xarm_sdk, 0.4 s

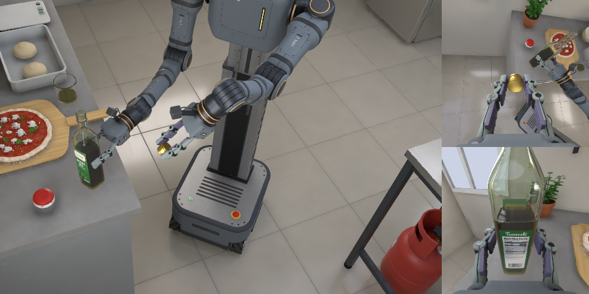R 670 -289 152, 95 -28 -14, -29 -95 -8, 61. L 700 -26 360, 30 -55 -78, -72 -66 20, 31. Camera 1473 292 1337, -64 -15 -75, -33 94 10
right.set_servo_cartesian([669.7, -289.1, 151.9, -150.9, -80.9, -45.7])
right.set_gripper_position(485)
left.set_servo_cartesian([700.3, -25.7, 360.2, 165.8, -36.7, -38.8])
left.set_gripper_position(248)

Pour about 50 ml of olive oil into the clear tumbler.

right.set_servo_cartesian([612.9, -321.4, 178.6, -96.7, -68.4, -100.5])
right.set_gripper_position(408)
left.set_servo_cartesian([699.2, -25.7, 361.0, 165.9, -36.8, -38.8])
left.set_gripper_position(0)
